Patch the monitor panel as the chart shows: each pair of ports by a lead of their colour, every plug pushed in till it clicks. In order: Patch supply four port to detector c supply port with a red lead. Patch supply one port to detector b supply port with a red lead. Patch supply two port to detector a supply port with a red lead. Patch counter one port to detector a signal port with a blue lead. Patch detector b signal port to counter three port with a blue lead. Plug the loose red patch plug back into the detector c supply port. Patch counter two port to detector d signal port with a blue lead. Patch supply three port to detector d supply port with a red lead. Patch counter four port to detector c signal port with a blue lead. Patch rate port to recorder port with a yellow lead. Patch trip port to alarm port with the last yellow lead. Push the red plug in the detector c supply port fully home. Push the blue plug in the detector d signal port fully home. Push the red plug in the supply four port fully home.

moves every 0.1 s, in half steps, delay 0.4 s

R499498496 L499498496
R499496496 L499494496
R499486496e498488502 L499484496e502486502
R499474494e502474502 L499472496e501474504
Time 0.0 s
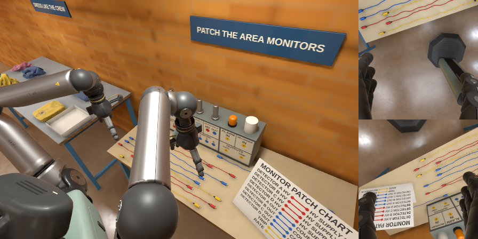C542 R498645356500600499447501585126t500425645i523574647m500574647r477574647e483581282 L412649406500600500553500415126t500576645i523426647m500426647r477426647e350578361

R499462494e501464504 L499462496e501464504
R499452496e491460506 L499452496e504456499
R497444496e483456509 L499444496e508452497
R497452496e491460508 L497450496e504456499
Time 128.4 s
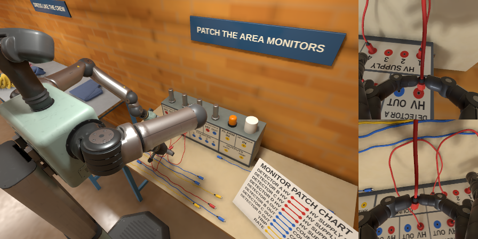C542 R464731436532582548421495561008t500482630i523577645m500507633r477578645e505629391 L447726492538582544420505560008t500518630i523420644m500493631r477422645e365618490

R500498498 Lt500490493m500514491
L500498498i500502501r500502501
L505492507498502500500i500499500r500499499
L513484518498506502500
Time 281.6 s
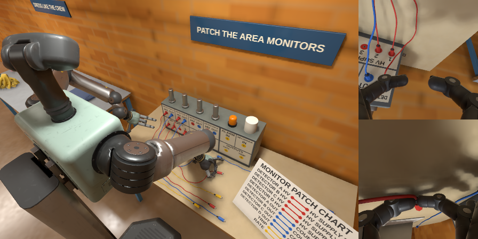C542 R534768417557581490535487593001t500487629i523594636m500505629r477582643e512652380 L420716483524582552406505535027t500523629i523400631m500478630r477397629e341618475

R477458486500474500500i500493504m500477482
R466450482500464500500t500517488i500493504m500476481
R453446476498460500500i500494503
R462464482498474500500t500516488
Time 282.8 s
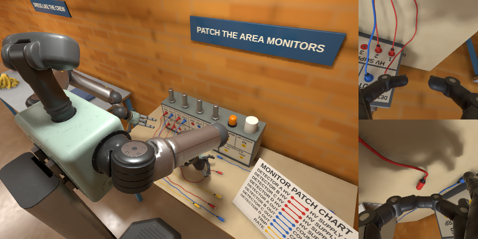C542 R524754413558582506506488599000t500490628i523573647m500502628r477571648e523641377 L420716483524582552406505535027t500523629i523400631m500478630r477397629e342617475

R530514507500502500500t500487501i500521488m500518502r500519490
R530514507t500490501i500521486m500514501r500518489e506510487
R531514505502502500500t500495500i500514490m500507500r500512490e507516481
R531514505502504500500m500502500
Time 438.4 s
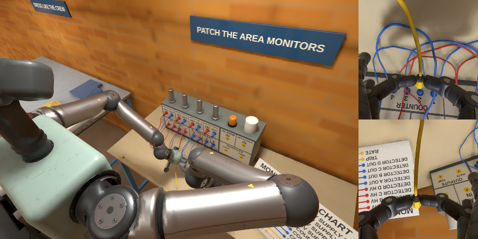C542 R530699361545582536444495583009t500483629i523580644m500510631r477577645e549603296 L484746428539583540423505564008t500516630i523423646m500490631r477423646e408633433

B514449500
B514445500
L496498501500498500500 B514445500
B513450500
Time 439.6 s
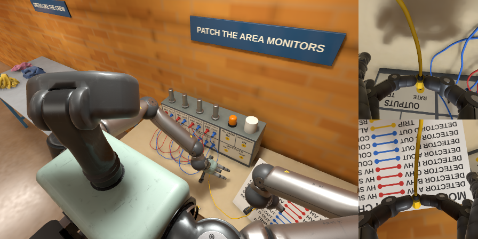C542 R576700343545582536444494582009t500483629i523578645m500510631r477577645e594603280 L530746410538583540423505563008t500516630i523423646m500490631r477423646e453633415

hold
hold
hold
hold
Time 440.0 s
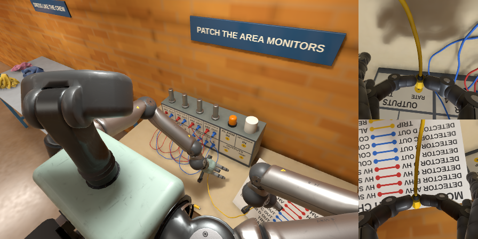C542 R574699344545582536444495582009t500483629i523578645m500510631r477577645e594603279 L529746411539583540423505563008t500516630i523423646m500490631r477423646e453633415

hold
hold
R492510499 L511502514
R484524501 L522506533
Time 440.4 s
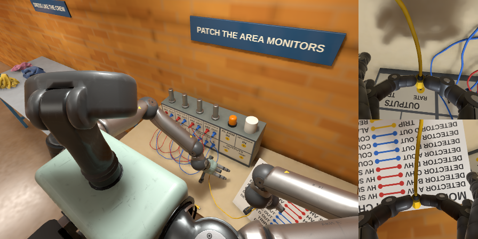C542 R575700343545582536444495583009t500483629i523578645m500510631r477577645e594603278 L530746410538583540423505563008t500516630i523423646m500490631r477423646e454633415

R472542505 L533514551
R465552508 L539522562e505528485
R461558507 L540526564m500516490r500499499
R463554507 L534528555t500488492i500499499m500518488
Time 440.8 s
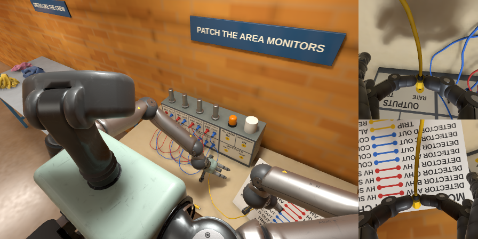C542 R574701344545582536444495583009t500483629i523578645m500510631r477577645e594604279 L531746413538583540423505563008t500516630i523423646m500490631r477423646e454634414

R470542503 L527524538t500486491m500521486
R480526499e491518528 L517518526t500484490m500523484
R487510498 L508510513t500483488m500525481
Lt500486491i500501501m500521486r500501501
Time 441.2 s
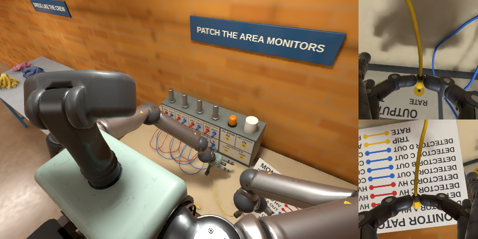C542 R568713345545582536444495583009t500483629i523578645m500510631r477577645e593611291 L540752426538583540423505563008t500516630i523423646m500490631r477423646e456638411

Lt500490494i500503502m500516491r500503501
Rm500488494 Li500502501m500515491r500502501
R496498501 Li500501500r500501500
Li500499499r500499500
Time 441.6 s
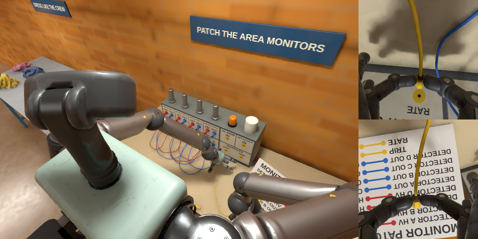C542 R565718346545582536444495583009t500483629i523578645m500510631r477577645e591616297 L544756431538583540423505563008t500516630i523422645m500490631r477422645e460643407

L499494504
L504488511498502500500
L509484517
L511486518
R496498499 L511490516
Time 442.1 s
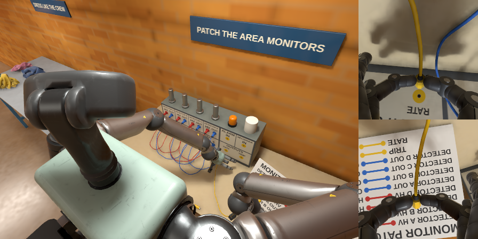C542 R564718346545582536444495583009t500483629i523578645m500510631r477577645e591616297 L544756430538583540423505563008t500516630i523424646m500490631r477424646e460643407

L509494517
L506496511
hold
hold
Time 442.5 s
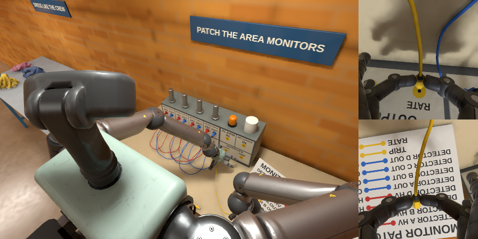C542 R564718346545582536444495583009t500483629i523578645m500510631r477577645e591616297 L546754434539583539423505564008t500516630i523423645m500490631r477423646e461642407

hold
L498498502
L501500506
L503500508
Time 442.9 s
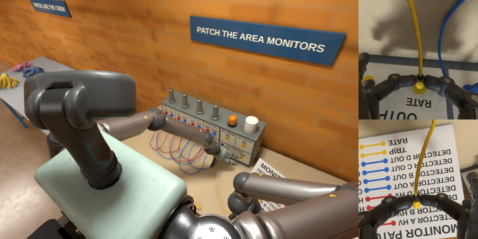C542 R564718346545582536444495583009t500483629i523578645m500510631r477577645e591616297 L548753436539584539423505564008t500516630i523423645m500490631r477423646e462642405

L503498508
L504496510
L504496510t500488493i500499500m500518489r500499499
Lt500487492m500520487
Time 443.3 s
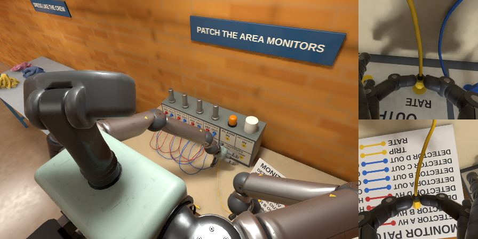C542 R564718346545582536444495583009t500483629i523578645m500510631r477577645e591616297 L549753437539583539423505564008t500516630i523423645m500490631r477423646e462642405

L503496506t500485491m500522485
Lt500483489m500524482
Lt500482488m500527480
Lt500481487m500528478
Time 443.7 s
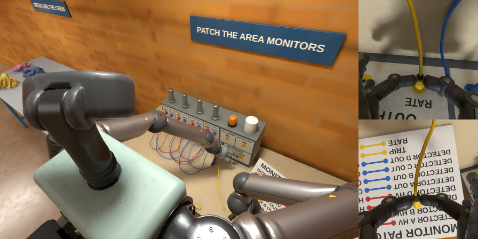C542 R564718346545582536444495583009t500484629i523578645m500510632r477577645e591616297 L549753438538584539423505564008t500516630i523422645m500490631r477423646e463643404

hold
hold
hold
hold
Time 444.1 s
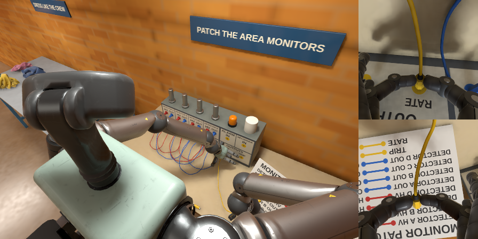C542 R564718346545582536444495583009t500484629i523578645m500510632r477577645e591616297 L549753438538584539423505564008t500516630i523422645m500490631r477422645e463643403

hold
L498496502t500483489i500497499m500524482r500497499
L496498499t500492494i500487493m500511491r500487493
Lt500501499i500481488m500496498r500484491
Lt500504499i500484489m500492499r500482489
L497500492i500487490m500491500r500485489
L494500491500498500500t500504500i500492493m500492501
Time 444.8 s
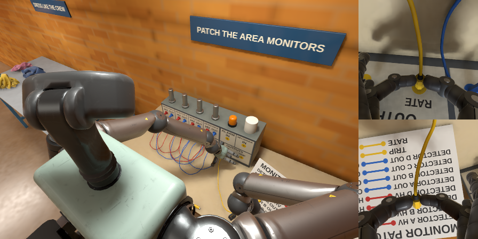C542 R564718346545582536444495583009t500484629i523578645m500510632r477577645e591616297 L549753438538584539423505564008t500516630i523421645m500490631r477422645e463643404

L494500489t500502500i500495496m500497500
L496500490500498500500r500496496
Lm500501500r500497498
hold
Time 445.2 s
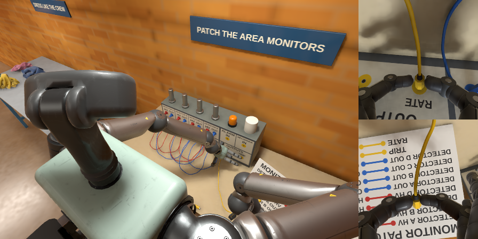C542 R564718346545582536444495583009t500484629i523578645m500510632r477577645e591616297 L549754438539583539423505564017t500519629i523403633m500484630r477401633e463643404

Lt500499500r500497497
Lr500498498
Lr500499499
hold
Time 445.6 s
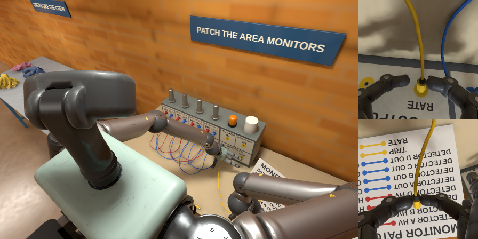C542 R564718346545582536444495583009t500484629i523578645m500510632r477577645e591616297 L549754436538584540422505563022t500520629i523398629m500481630r477400631e463644404

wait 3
Lt500497500m500503500
L498496500t500496500m500505500
Lt500496500
L498496498t500501500m500505500
Lm500505500
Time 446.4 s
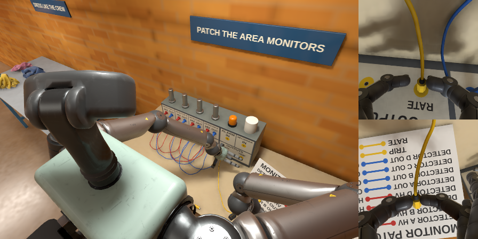C542 R564718346545582536444495583009t500484629i523578645m500510632r477577645e591616297 L549754436538584540422505563021t500520629i523398629m500481630r477397629e463644404

Lm500505500
Lm500505500
Lm500505500
Lm500505500
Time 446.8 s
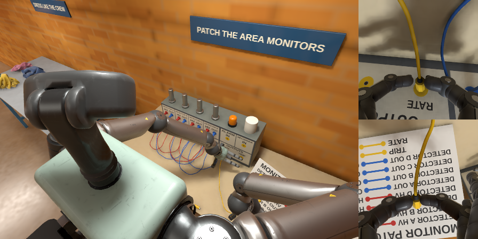C542 R564718346545582536444495583009t500484629i523578645m500510632r477577645e591616297 L549754436538584540422505563013t500517629i523398629m500486630r477397629e463643404

Lt500497500m500502499
Lt500495498i500503503m500504497r500504503
Lt500492497i500506505m500507495r500506505
Lt500493497i500506505r500506505
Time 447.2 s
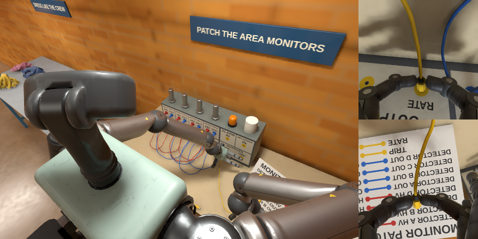C542 R564718346545582536444495583009t500484629i523578645m500510632r477577645e591616297 L549754436538584540422505563010t500519629i523398629m500492631r477397629e463643404

Lt500492497i500506505m500509494r500506505
Li500506505r500506505
Lt500493497i500507505r500507505
Li500507505r500507504
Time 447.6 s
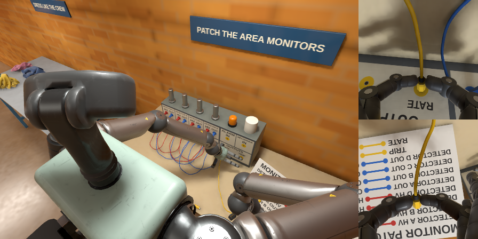C542 R564718346545582536444495583009t500484629i523578645m500510632r477577645e591616297 L549754436538584540422505563009t500518629i523400631m500492631r477401632e463643404

Lr500507504
Li500505503r500507504
Li500503502r500507504
Li500503501r500507504
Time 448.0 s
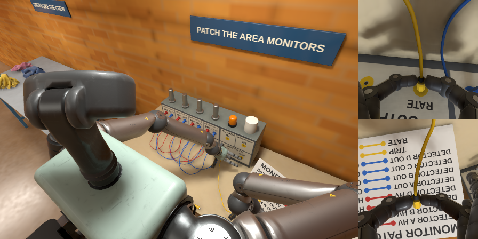C542 R564718346545582536444495583009t500484629i523578645m500510632r477577645e591616297 L549754436538584540422505562008t500518629i523407637m500492631r477407637e463643404

Lt500489494i500501500m500516489r500503501
Lt500483489i500500499m500525480r500500499
Lt500480487i500503501m500528476r500500499
Lt500479486i500505503m500529475r500501501
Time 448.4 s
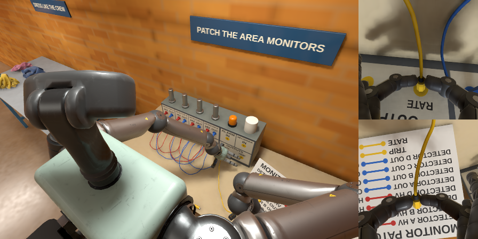C542 R564718346545582536444495583009t500484629i523578645m500510632r477577645e591616297 L549754436538584540422505562008t500518629i523413641m500492631r477416642e463643404

L498496500i500506503r500502501
L501494504r500502502
L505492507i500503501r500502501
L508492511
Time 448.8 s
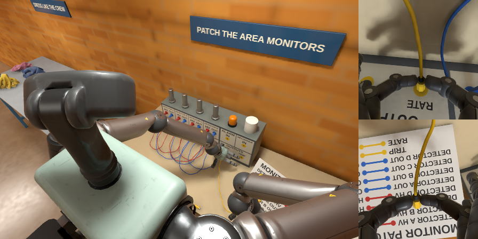C542 R564718346545582536444495583009t500484629i523578645m500510632r477577645e591616297 L549754436538584540422505562008t500518630i523415642m500492631r477419643e463643404

L509492515
L511492518
L513492518
L511494516
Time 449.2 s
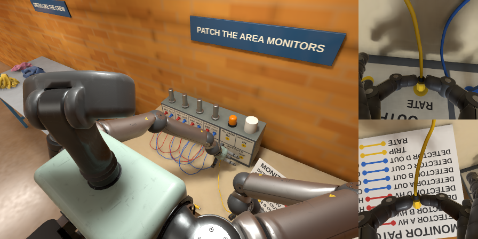C542 R564718346545582536444495583009t500484629i523578645m500510632r477577645e591616297 L549754436538584540422505562008t500518630i523421645m500492632r477421645e463643404

L511494516
hold
hold
L503496506t500478486e506494497
